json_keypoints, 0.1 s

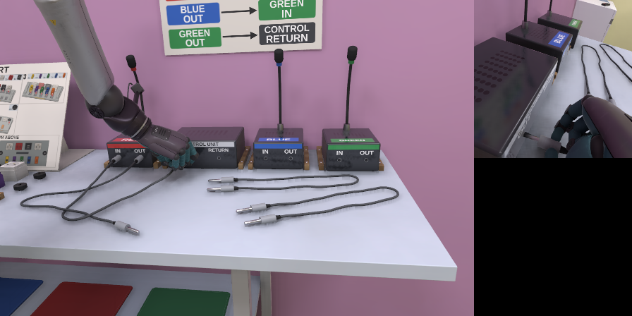R 681 -112 20, 41 6 -91, 14 -99 0, 2, tips 18 34 106, 18 57 107, 7 45 63, -10 43 56, -22 42 50. Base. Camera -102 -515 328, 90 30 -32, 30 -95 -5
{"arm": {"points": [631.7, -119.4, 129.0, 679.5, -101.4, 19.9, 682.7, -123.0, 19.9], "thumb": [18.3, 34.1, 105.9], "index": [18.5, 57.1, 107.5], "middle": [6.6, 44.7, 62.7], "ring": [-9.9, 43.3, 55.7], "little": [-22.1, 41.6, 50.2]}, "base": [0.0, 0.0, 0.000]}

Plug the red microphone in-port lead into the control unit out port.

{"arm": {"points": [633.9, -119.5, 129.2, 681.6, -102.4, 19.9, 684.5, -122.3, 19.9], "thumb": [18.8, 41.4, 102.8], "index": [20.0, 49.9, 104.3], "middle": [6.6, 44.7, 62.8], "ring": [-10.0, 43.4, 55.6], "little": [-21.7, 41.7, 50.1]}, "base": [0.2, 0.0, 0.000]}
